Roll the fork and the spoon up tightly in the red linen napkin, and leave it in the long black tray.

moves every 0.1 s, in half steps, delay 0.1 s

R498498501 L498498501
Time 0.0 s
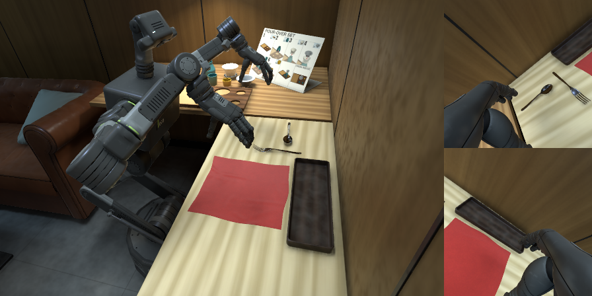C536 R496610414500600500595500469096t515488623i521606624m504606625r487607622l472604602e423594369 L524614521500600500405500531096t515512623i521394624m504394625r487393622l472396602e500592603

B499495500
B496483501
B491468502
B488455503
B486448503
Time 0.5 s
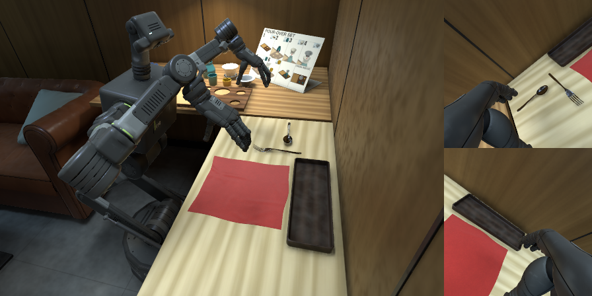C536 R492610408499600500595500470096t515488623i521606624m504606625r487607622l472604602e420594363 L520615515499600500405499530096t515512623i521394624m504394625r487393622l472396602e496592598

B486447503
B487453502
B491463502
B495478501
hold
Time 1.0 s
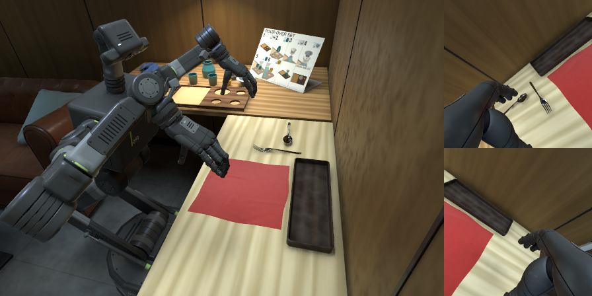C536 R478610384500600501596500470096t515488623i521606624m504606625r487607622l472604602e407594339 L505614492500600501404500529096t515512623i521394624m504394625r487393622l472396602e480593575

hold
hold
hold
hold
hold
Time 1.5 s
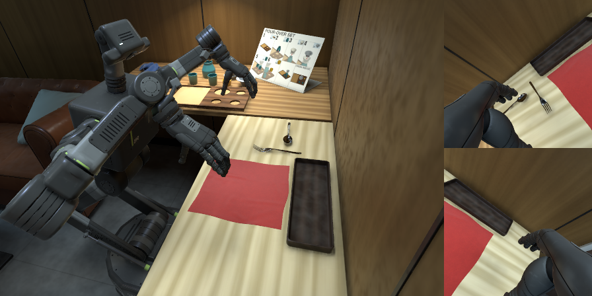C536 R479610386500600500596500470096t515488623i521606624m504606625r487607622l472604602e407594340 L506614493500600500404500529096t515512623i521394624m504394625r487393622l472396602e480593575

hold
hold
hold
hold
Li498500500m500512501r500507501l500501501
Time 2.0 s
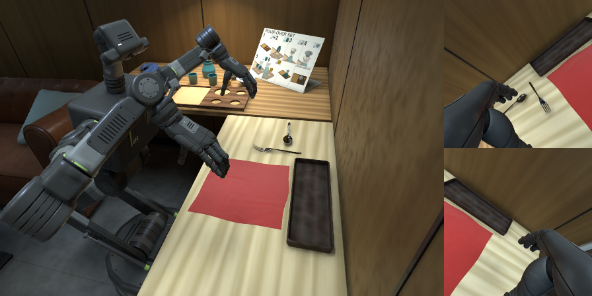C536 R479610386500600500595500470096t515488623i521606624m504606625r487607622l472604602e406594339 L505614493500600500404500530096t515512623i521394624m504394625r487393622l472396602e480592575

Li496500500m500543488r500533498l502518507
Li495500500m501559464r502562474l505549500
Lm502546454r502556453l507563474
Li498500500m502522464r503533451l505545455
Lm501505484r502508471l503518458
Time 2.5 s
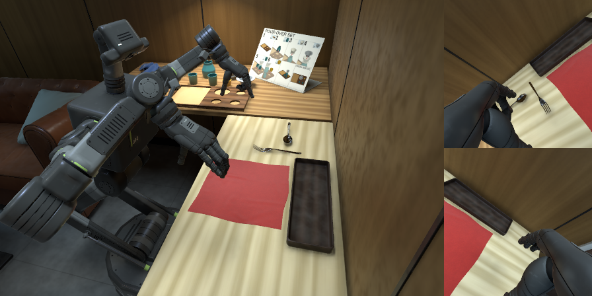C536 R479610386500600500596500470096t515488623i521606624m504606625r487607622l472604602e407594339 L505614493500600500404500530072t515512623i516396624m505454587r490457588l477455593e480592575

Lm501502493
Lm500500495l501500496
Lr500499496l501499497
Ri501500500r500494501l500499500
Ri502500500m501500500r500467498l502482507 Lr500500498l500500498
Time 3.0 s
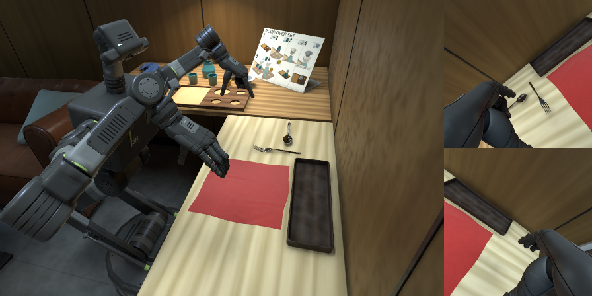C536 R479610386500600500595500470096t515488623i521606624m504606625r487607622l472604602e407594339 L505614493500600500404500530072t515512623i516395624m506456574r490460568l479461561e480592575

Rm502500500r502438474l505451500 Lr500500499l500500499
Ri502500500m502500500r502444453l507437475
Rr503467451l505454453
Rr502492471l503482460
Rl500499479
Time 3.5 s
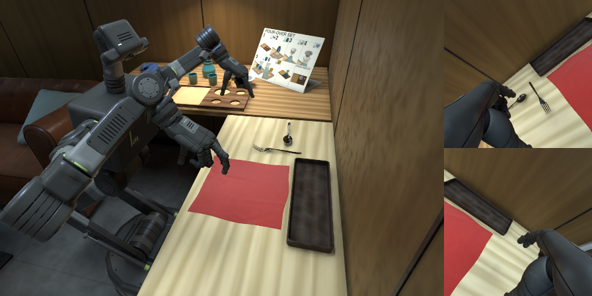C536 R479610386500600500595500470096t515488623i524605624m506606625r490540575l478537572e407594339 L505614493500600500404500530072t515512623i516395624m506456574r490460567l479461559e480592575

Rl501500496
R499502496t500505501i500492501m500495500r500501496l501501496 L505504502t500495501i500504501
R502512488t500510501i500486501m500489500 L522514506t500490501i500510501
R506524476t500511501i500486501m500488500 L543530511t500489501i500511501
R510536466t500513500i500489500m500488500 L566546515500498500500t500489500i499513497
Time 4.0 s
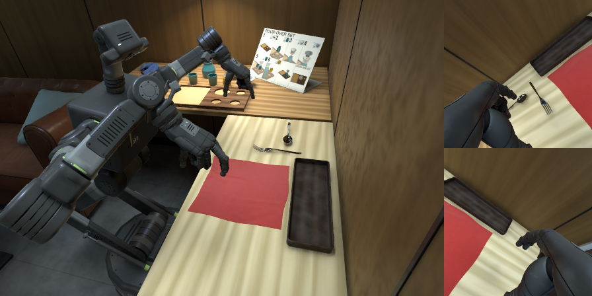C536 R479611384500600500596500470087t515495624i524595626m506599625r490540567l479539560e406594339 L508616493500600500404500530061t515505624i516402625m506456574r490460567l479461559e480593575

R511544457t500512500i500489500m500488500r500500499 L580558518t500489495i499513489
R510548455t500513500i500489500m500488500 L587562517499498498500t500488487i501514483
R510548455t500514500i500489500m500488500 L587562519499498498500t500488483i501511486
R510546455t500512500i500489500m500488500 L585560520t501491486i502510492
R512546454t500510500i500495500m500489500 L587560519499498498500t501489493i501510498e506522498
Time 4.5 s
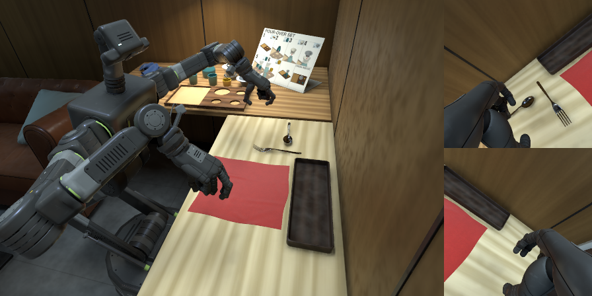C536 R483624372500600500596500470047t515516624i524576626m506579625r490540566l479539559e399603336 L531632498499600500404499528030t516485609i516424608m506456574r490460567l479461559e481604577

R512548454t500502500i500495500m500495500 L587562519499498498500t501489498i500505500
R512550454t500502500m500496500 L587564517499498498500t500495499i500505500
R512548454t500499500i500499500m500499500 L582568517499498498500
R512548454t500505499i500497499m500496499r500500499 L577574515499498498500t500501500
R512546454t500501500i500499500m500499500r499500500 L566580515499498498500t500499500i500501500
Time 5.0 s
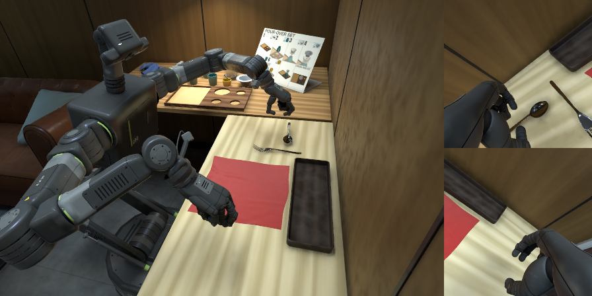C536 R486637361500600500596501470037t515520624i524572625m506572625r490540566l479539559e394608335 L552649502499600500404499527018t516477606i517432608m506456574r490460567l479461559e484610574

R510542460t500503500i500498500m500499500 L554580511499498498500t500498500
R507534469t500507499i499497499m500497499r500500498l500500498 L535566507t500500499i500502500e510520487
R504522479t500501500i500501500m500501500r501500500l500500501 L521546504t501497499i501504498m500500499r500500498l500500499e507510491
Rl500500501 L508520503t501500500i500501500m500500501r500500499l500500501
R499500498r500500501 L501504502t500497500i500502499m500500499l500500499
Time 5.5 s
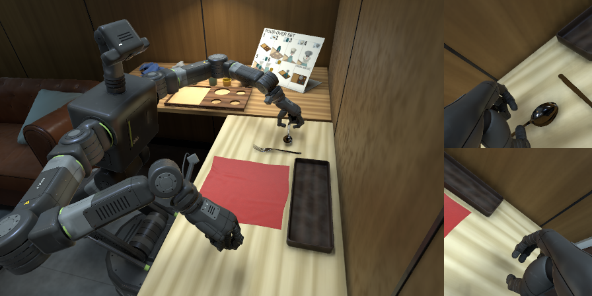C536 R488644354500600500596500470030t515525624i523570625m506570625r490540565l479539559e392610335 L561664504500600500403500526015t517475606i518434607m506456574r490460566l479461559e486614572

Lt500499501i499498501m500500501r500500501l500500501
hold
R498498501
Li500499500
R496496501 L498496501
L498494501
hold
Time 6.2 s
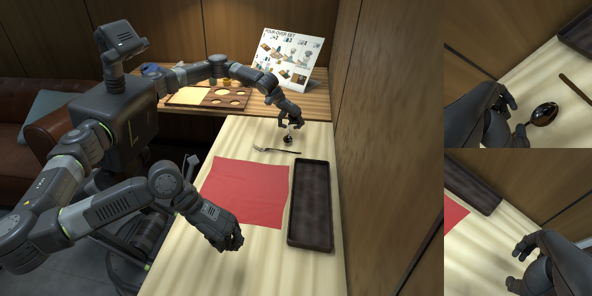C536 R488644354500600500596500470034t515523624i524571625m506571625r490540566l479539560e391611335 L561664504500600500403500526014t517474607i517432608m506457574r490460566l479461560e486614572

hold
L498498501
hold
L498500501
L500510504
L499524507
L499536509
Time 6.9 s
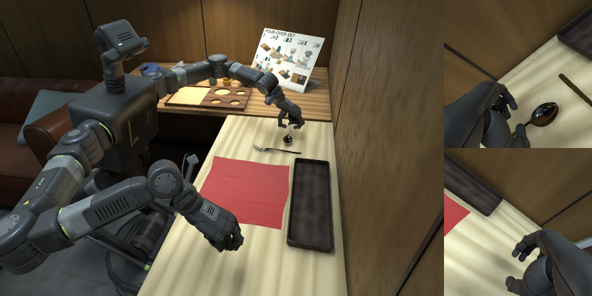C536 R488644354500600500595500470034t515523624i524571625m506571625r490540566l479539560e391611335 L561664504500600500403500526014t517474607i517432608m506457574r490460566l479461560e486615572

L501540508
L500538506
L499534503
L498526501
L498520501
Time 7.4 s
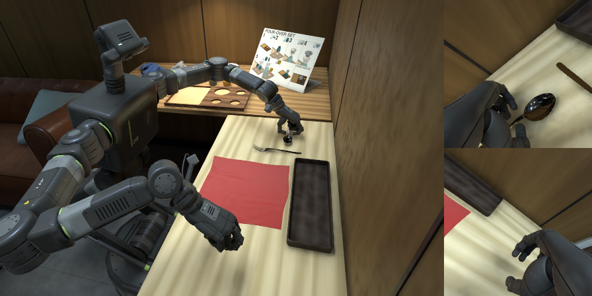C536 R488644354500600500596500470034t515523624i524571625m506571625r490540566l479539560e391611335 L561675505500600500403500526014t517474607i517432608m506457574r490460566l479461560e486619572

L498510501
hold
hold
L498492501t500498500i500502501
L498482501t500495500i500504501
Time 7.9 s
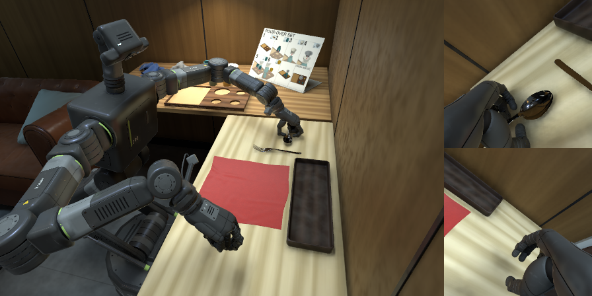C536 R488644354500600500596500470034t515523624i524571625m506571625r490540566l479539560e391611335 L561676505500600500403501526014t517474606i517432607m506457574r490460566l479461560e486619572

R498496501 L498476501
L498480501i501505500
L496488501i501505500
L498494501i501505500
Lt500498500i500505500
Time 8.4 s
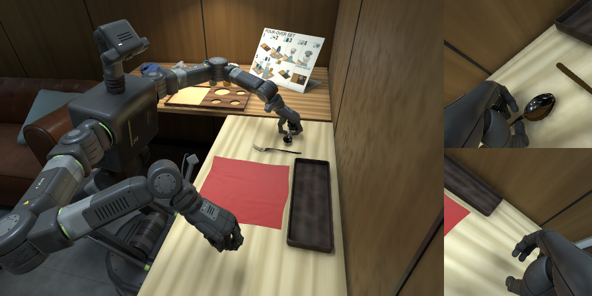C536 R488644354500600500595500470034t515523624i524571625m506571625r490540566l479539560e391611335 L561673505500600500403500526006t517469606i518438608m506457574r490460566l479461560e486618572

Lt500497500i500505500
Lt500497500i500505500
Lt501497500i501506499
Lt501497500i501506499
Lt500497500
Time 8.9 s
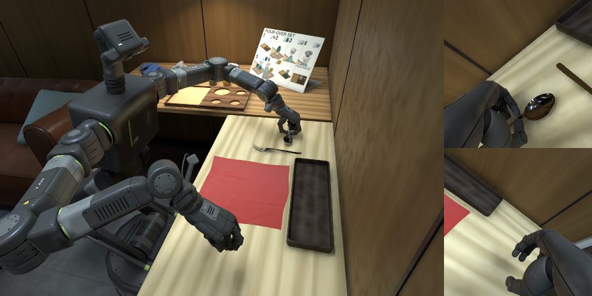C536 R488644354500600500595500470034t515523624i524571625m506571625r490540566l479539560e391611335 L561673505500600500403500526000t517465606i519445608m506457574r490460566l479461560e486618572

Lt500501500i500501500
Lt500499498i500502498m500500499r500500499l500500499
Lt501497498i501503498m500500497r500500497l500500497
Ll501500497
Li501504499m500500497r500500497
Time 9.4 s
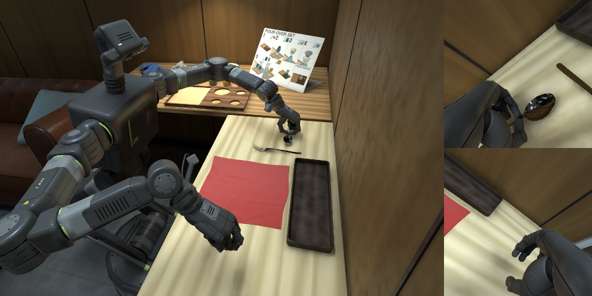C536 R488644354500600500596500470034t515523624i524571625m506571625r490540566l479539560e391611335 L561672505500600500403500526000t518464606i519448608m506457573r490460565l479461558e486618572

L498492501t500497499i500504498m500500497r500500497l501499498
L497486499m500500497l500500498
L494470491t500496499m500500497r500500497l500500498
L487458479i501504498m500500497r500500497l500500498
L477444464e510476487
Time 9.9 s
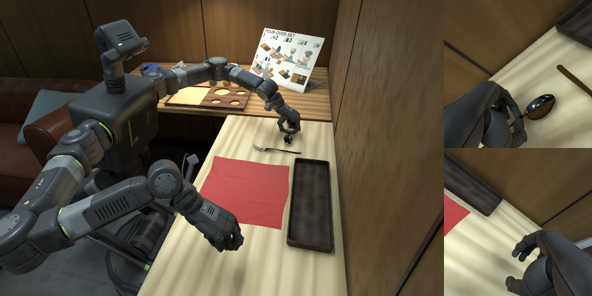C536 R488644354500600500596500470034t515523624i524571625m506571625r490540566l479539560e391611335 L561670505500600500403500526000t518464606i519448608m506456569r491460561l479460555e486617572

L470442452t500496498m500500497r499499498l500499498e514472481
L466442442
L461452434
L454468422500502500500
L448484413m500499499r500498499l500499499
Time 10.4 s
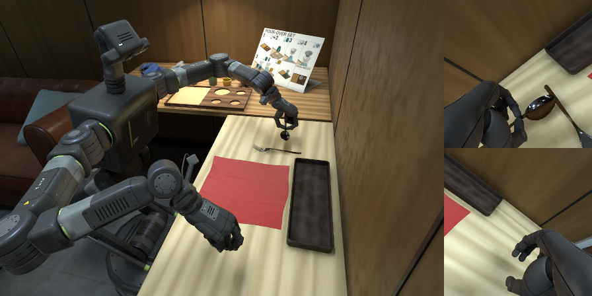C536 R488644354500600500595500470034t515523624i524571625m506571625r490540566l479539560e391611335 L554657493500600500403500526000t518464606i519448608m506456565r490459558l478459553e489612568

L447494409e530492445
L447500409e529492439
L446502407500502500500e529494432
L447502409e528498429
L446504407e525498428
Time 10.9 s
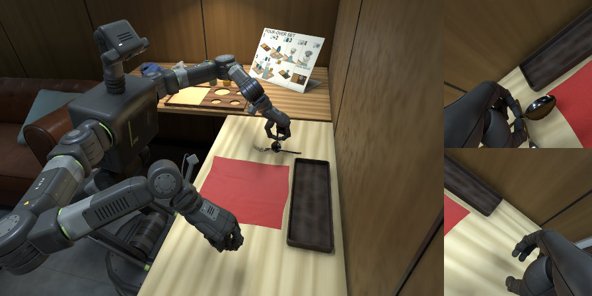C536 R488644353500600500595500470034t515523624i524571625m506571625r490540566l479539560e391611335 L541656470500600500404500527000t518464606i519448608m506455564r490458557l478458552e496610554

L447502409
L444502408498502501500
L447502409
L447502409e511498409
L448504413500502500500e506496407
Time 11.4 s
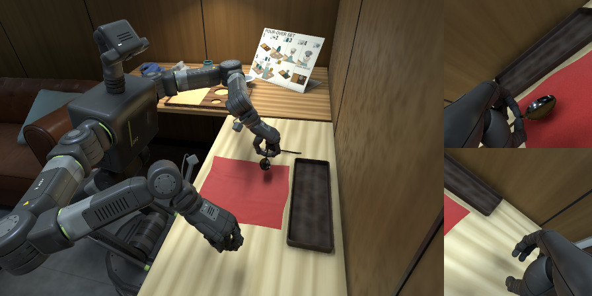C536 R488644353500600500595500470034t515523624i524571625m506571625r490540566l479539560e391611335 L528657447500600500404500528000t518464606i519448608m506455564r490458557l478458552e501610534

L451512420e501502416
L457524429e497512423
L464538443
L475546458
L483546472
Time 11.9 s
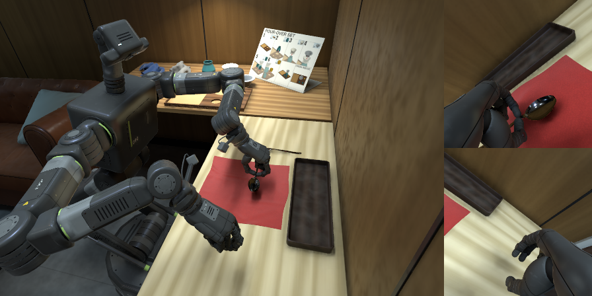C536 R488644353500600500595500470034t515523624i524571625m506571625r490540566l479539560e391611335 L517662428500600500404500529000t518464606i519448608m506455564r490458557l478458552e502612515

L489540483
L493528492
L497516499
L497508503
L499502503
